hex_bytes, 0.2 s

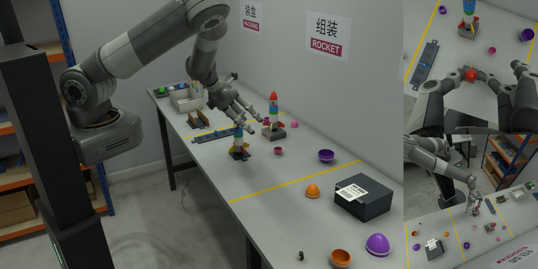R 80 572 1230, 42 86 27, 59 -3 -81, 21, tips 0 -22 175, 30 95 176, 0 22 177, -30 108 170. Camera 742, -4 46 89, 100 10 0

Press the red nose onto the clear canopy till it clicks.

8208027D6800800800F58800800800800800800800800800800800800
